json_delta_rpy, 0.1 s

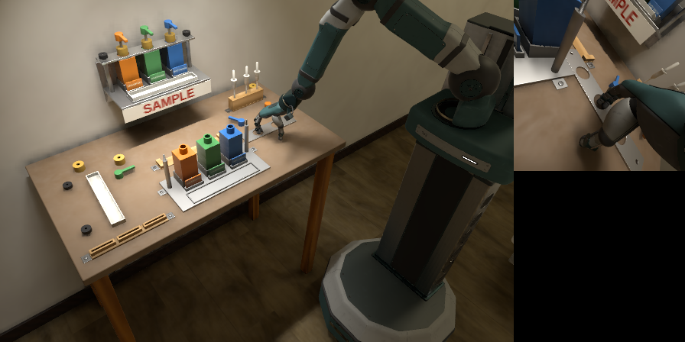R 285 -506 856, -2 4 -100, 38 -92 -4, 70, tips 15 5 124, 21 89 125, 5 90 125. Base. Camera 1036 363 1720, -46 -58 -67, -79 61 2

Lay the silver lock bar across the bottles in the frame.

{"arm": {"position": {"x": -12.4, "y": -0.2, "z": -0.4}, "rotation": {"roll": 0.1, "pitch": -0.1, "yaw": -1.3}, "grip": 0.72, "middle": {"middle_x": -0.3, "middle_y": -1.4, "middle_z": -0.1}}}
